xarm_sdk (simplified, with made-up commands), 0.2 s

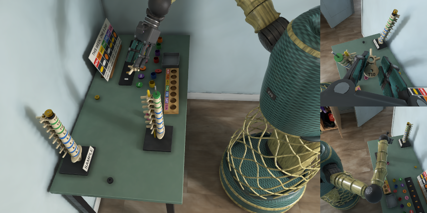R 718 -223 433, 58 30 -76, 46 -89 0, 35. Base. Camera 800 554 1063, -13 -63 -77, -96 28 -7
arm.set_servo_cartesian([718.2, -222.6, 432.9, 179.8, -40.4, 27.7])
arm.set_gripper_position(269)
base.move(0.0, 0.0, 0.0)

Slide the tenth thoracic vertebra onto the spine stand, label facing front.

arm.set_servo_cartesian([711.5, -211.0, 447.6, 179.7, -39.9, 18.2])
arm.set_gripper_position(196)
